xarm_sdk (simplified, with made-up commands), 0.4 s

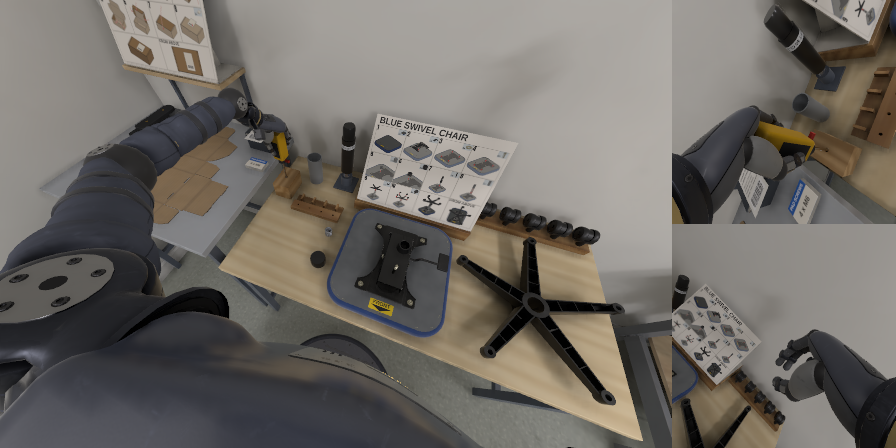R 509 -385 534, 32 12 -94, 88 32 34, 17, tips 15 31 124, 23 62 125, 6 63 125, -10 40 66, -21 39 60. L 662 454 214, 9 19 -98, -84 54 3, 32, tips 30 -24 124, 18 -74 126, 4 -68 124, -13 -64 122, -28 -67 109. Base. Head 21 57. Camera 114 24 728, 51 20 -84, 36 -93 0
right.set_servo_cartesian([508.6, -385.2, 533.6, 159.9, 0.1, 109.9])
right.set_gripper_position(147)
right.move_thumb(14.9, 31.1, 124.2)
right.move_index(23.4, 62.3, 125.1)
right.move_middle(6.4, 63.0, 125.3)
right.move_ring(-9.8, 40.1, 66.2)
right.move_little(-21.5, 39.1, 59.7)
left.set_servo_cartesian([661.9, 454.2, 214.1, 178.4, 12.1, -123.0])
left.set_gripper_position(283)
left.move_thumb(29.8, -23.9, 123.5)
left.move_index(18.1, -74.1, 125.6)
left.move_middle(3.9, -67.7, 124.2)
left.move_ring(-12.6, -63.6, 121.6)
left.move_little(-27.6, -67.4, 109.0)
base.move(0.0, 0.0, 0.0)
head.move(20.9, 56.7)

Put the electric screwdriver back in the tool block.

right.set_servo_cartesian([509.9, -384.5, 532.9, 160.1, 0.1, 109.8])
right.set_gripper_position(149)
right.move_thumb(14.9, 30.8, 124.3)
right.move_index(23.4, 62.1, 125.1)
right.move_middle(6.4, 62.6, 125.3)
right.move_ring(-9.8, 40.0, 66.2)
right.move_little(-21.3, 39.1, 59.8)
left.set_servo_cartesian([660.1, 454.8, 170.5, 177.8, 11.8, -123.2])
left.set_gripper_position(157)
left.move_thumb(21.9, -65.9, 104.4)
left.move_index(20.3, -46.1, 117.3)
left.move_middle(4.8, -57.6, 121.1)
left.move_ring(-12.6, -63.7, 121.7)
left.move_little(-27.6, -67.3, 109.0)
base.move(-0.1, 0.0, 0.0)
head.move(20.7, 56.7)
